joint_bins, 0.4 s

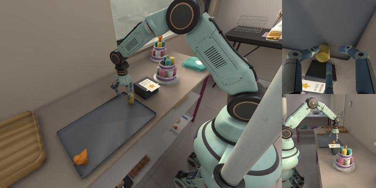R joints -16 35 89 -2 52 35, 529 151 87, -1 -1 -100, 96 -29 0, 60, tips 0 -38 147, 33 19 146, -33 19 147. Torso joints 311. Base. Camera 9 504 595, 56 -52 -64, -71 -71 -5

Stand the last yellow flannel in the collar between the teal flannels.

128 132 129 128 123 128 109 128 128 128 128 128 128 128 128 128 128 128 128 128
